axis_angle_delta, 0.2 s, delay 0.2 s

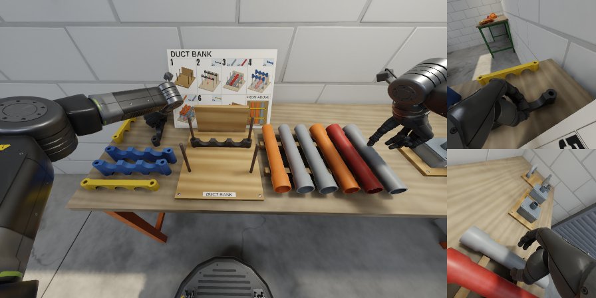R 502 -500 97, 0 7 -100, -1 -100 -7, 49, tips 15 15 124, 23 79 125, 6 79 125, -10 40 66, -22 39 60. L 707 291 23, 44 2 -90, 5 -100 0, 13, tips 15 -33 126, 20 -61 127, 4 -60 125, -10 -40 66, -21 -39 60. Base. Head 1 39. Camera 170 0 447, 65 1 -76, 1 -100 0

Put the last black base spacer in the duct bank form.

right position: 0.0 0.0 0.0; gripper: 4.9; thumb: 0.0 0.0 0.0; index: 0.0 0.0 0.0; middle: 0.0 0.0 0.0; little: 0.0 0.1 0.0
left position: 0.0 0.0 2.3; gripper: 0.0; thumb: 0.0 -1.9 -0.6; index: 0.0 0.8 -0.2; middle: 0.0 0.8 -0.4; ring: 0.0 0.0 0.0; little: 0.0 0.0 0.0
base: 0.0 0.0 0.0
head: -0.1 -0.1
